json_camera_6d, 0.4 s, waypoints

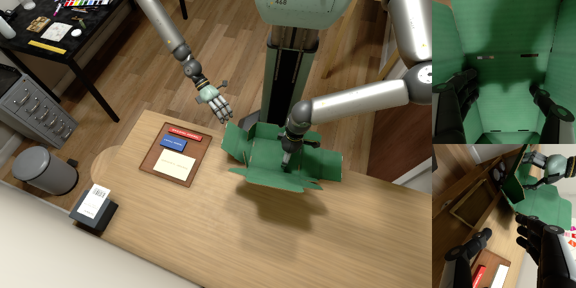R 31 -110 1050, 54 83 12, 23 -1 -97, 44, tips 0 -31 145, 23 29 146, 0 31 147, -23 29 147. L 287 39 1013, 9 47 88, -36 84 -41, 95, tips 0 56 145, 23 -56 147, 0 -57 147, -23 -54 147. Base. Camera 1774, -9 -47 -88
{"right": {"position": [0.031, -0.110, 1.050], "rotation": [0.808, -0.554, 0.203, 0.234, -0.014, -0.972], "gripper": 0.044, "thumb": [0.000, -0.031, 0.145], "index": [0.023, 0.029, 0.146], "middle": [0.000, 0.031, 0.147], "ring": [-0.023, 0.029, 0.147]}, "left": {"position": [0.287, 0.039, 1.013], "rotation": [0.928, 0.283, -0.244, -0.363, 0.837, -0.409], "gripper": 0.095, "thumb": [0.000, 0.056, 0.145], "index": [0.023, -0.056, 0.147], "middle": [0.000, -0.057, 0.147], "ring": [-0.023, -0.054, 0.147]}, "base": [0.000, 0.000, 0.000]}

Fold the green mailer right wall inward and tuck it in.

{"right": {"position": [0.026, -0.105, 1.064], "rotation": [0.839, -0.538, -0.082, 0.035, 0.205, -0.978], "gripper": 0.042, "thumb": [0.000, -0.031, 0.145], "index": [0.023, 0.029, 0.147], "middle": [0.000, 0.029, 0.147], "ring": [-0.023, 0.029, 0.146]}, "left": {"position": [0.291, 0.043, 1.027], "rotation": [0.922, 0.296, -0.251, -0.378, 0.829, -0.412], "gripper": 0.104, "thumb": [0.000, 0.060, 0.144], "index": [0.023, -0.055, 0.147], "middle": [0.000, -0.061, 0.146], "ring": [-0.023, -0.069, 0.144]}, "base": [0.000, 0.000, 0.000]}
